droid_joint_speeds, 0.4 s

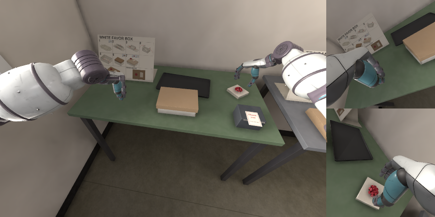R joints 89 44 -43 51 78 -64 -35, 931 -509 883, 0 0 -100, 89 47 0, 72, tips 22 12 153, 30 104 155, 6 104 154. L joints 88 55 -63 117 46 -77 55, 726 209 937, 0 0 -100, -100 6 0, 0, tips 22 -49 153, 30 -65 155, 6 -64 154. Torso joints 432. Base. Head 0 47. Camera 217 0 1385, 68 0 -73, 0 -100 0

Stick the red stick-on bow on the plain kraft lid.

[-0.12, -0.07, 0.04, -0.13, 0.00, 0.13, -0.14, 0.44, 0.000, 0.013, 0.000, 0.000, -0.008, 0.000, 0.000, -0.009, 0.000, 0.00, 0.00, 0.00, 0.00, 0.00, 0.00, 0.00, 1.00, 0.002, -0.025, -0.008, 0.000, 0.019, -0.007, 0.000, 0.010, -0.003, 0.000, 0.000, 0.000, 0.000, 0.00, 0.00]
